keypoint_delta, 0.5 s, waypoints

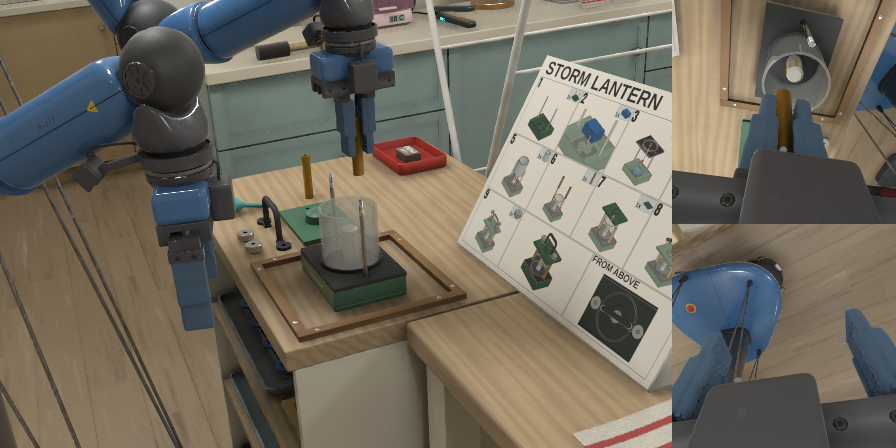R -165 379 720, 1 100 0, 10 -1 -99, 94. L 2 333 1012, 0 100 1, -94 0 -35, 14. Base. Camera 539, -3 40 92, 100 8 0

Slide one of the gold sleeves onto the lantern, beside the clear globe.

R500500500 L500497449514500503488500493 B500500500
